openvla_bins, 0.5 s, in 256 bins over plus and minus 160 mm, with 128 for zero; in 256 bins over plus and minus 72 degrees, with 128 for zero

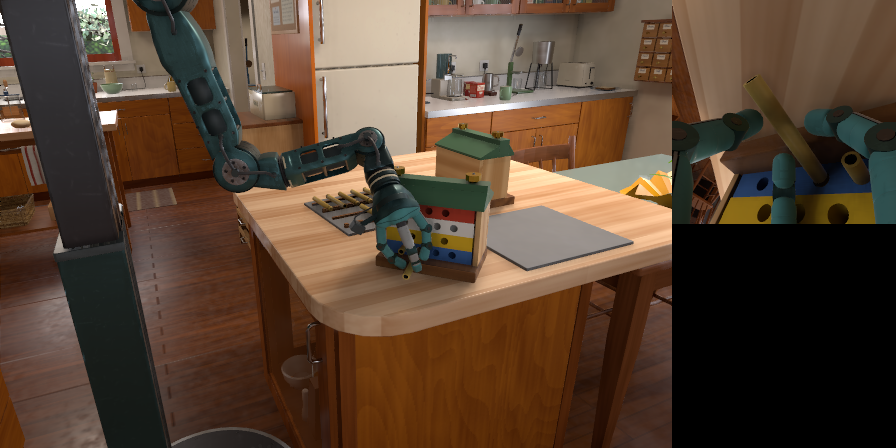R 155 71 959, 37 89 27, -3 -28 96, 36, tips 0 -27 152, 23 13 152, -22 13 152. Base. Camera 1377, -3 -93 -37

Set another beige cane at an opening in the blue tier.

115 145 106 133 125 125 70 128 129 128 128 128 128 127 129 128 128 128 128
